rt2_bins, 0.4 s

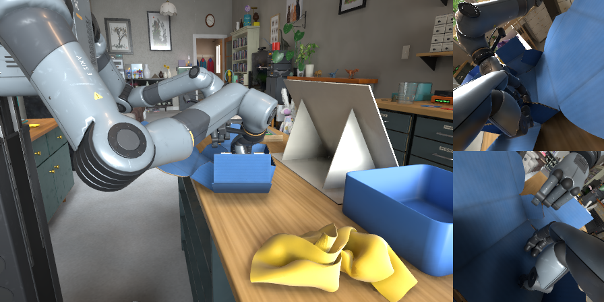R 487 -35 819, 2 2 -100, 6 100 2, 43, tips 12 16 123, 26 76 124, 6 75 125, -15 76 121. L 445 89 862, -1 -9 -100, 0 100 -9, 0, tips 16 -43 106, 25 -57 108, 6 -45 63, -14 -43 56. Base. Camera 249 -754 1096, 25 93 -27, 96 -27 -1

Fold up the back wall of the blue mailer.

0 128 128 128 128 128 128 152 131 129 128 128 128 128 128 128 128 128 128 128 131 127 127 128 128 128 255 128 128 128 128 128 128 128 128 128 128 128 128 128 128 128
